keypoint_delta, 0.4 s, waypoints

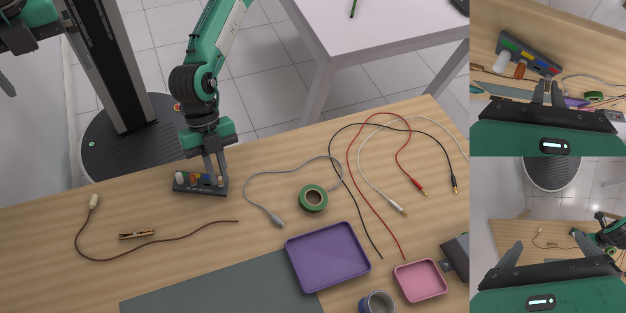R -292 383 370, 0 100 0, 87 0 49, 110. L -30 636 314, 22 82 -53, 92 0 38, 15. Camera 684, 1 87 50, 100 -1 0

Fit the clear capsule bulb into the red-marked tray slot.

R500500500499500500499500500 L499510501496500497505500501
